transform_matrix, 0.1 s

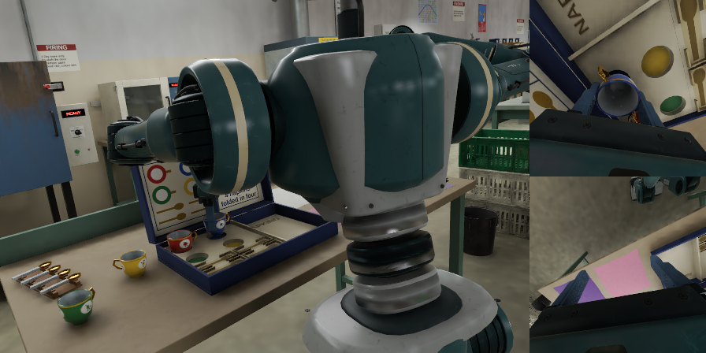R 305 -371 307, 0 0 -100, 0 100 0, 110. L 558 91 75, 1 0 -100, -88 48 -1, 63. Base. Camera -451 379 449, 88 -40 -24, -43 -90 -10
right matrix: -1.000 0.000 0.000 0.305 0.000 1.000 0.000 -0.371 0.000 0.000 -1.000 0.307; gripper: 0.110
left matrix: -0.476 -0.879 0.007 0.558 -0.880 0.476 0.001 0.091 -0.004 -0.006 -1.000 0.075; gripper: 0.063
base: 0.000 0.000 0.000

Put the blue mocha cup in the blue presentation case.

right matrix: -1.000 0.000 -0.001 0.305 0.000 1.000 0.000 -0.371 0.001 0.000 -1.000 0.308
left matrix: -0.477 -0.879 0.008 0.558 -0.879 0.477 0.000 0.092 -0.004 -0.007 -1.000 0.065; gripper: 0.055
